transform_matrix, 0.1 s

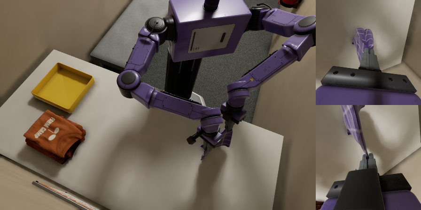R 573 -116 196, 24 12 -96, 85 45 26, 6. L 505 1 212, 28 4 -96, 85 45 26, 3. Base. Camera 812 -414 1093, -47 12 -87, 21 98 2
right matrix: -0.464 0.854 0.237 0.573 0.886 0.449 0.115 -0.116 -0.008 0.263 -0.965 0.196; gripper: 0.006
left matrix: -0.438 0.855 0.278 0.505 0.894 0.446 0.036 0.001 -0.093 0.264 -0.960 0.212; gripper: 0.003
base: 0.000 0.000 0.000

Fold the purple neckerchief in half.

right matrix: -0.373 0.882 0.286 0.579 0.928 0.358 0.108 -0.116 -0.007 0.306 -0.952 0.193; gripper: 0.003
left matrix: -0.344 0.884 0.317 0.523 0.935 0.354 0.026 0.006 -0.089 0.305 -0.948 0.209
